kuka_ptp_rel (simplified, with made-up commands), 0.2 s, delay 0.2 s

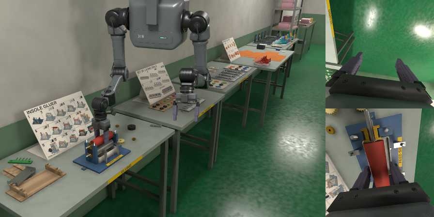R joints -6 -1 -10 89 20 -83 5, 389 -195 118, 0 0 -100, 25 97 0, 54. L joints -11 6 0 126 1 -95 -1, 417 279 327, 34 8 -94, 2 100 9, 94. Torso joints 714. Base. Camera 1679 536 908, -89 -26 -38, -29 96 2

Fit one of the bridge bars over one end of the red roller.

R: PTP_REL {A1 -0.41, A2 2.27, A3 -2.28, A4 5.53, A5 1.18, A6 -4.97, A7 1.33}
R: GRIP(94.0)
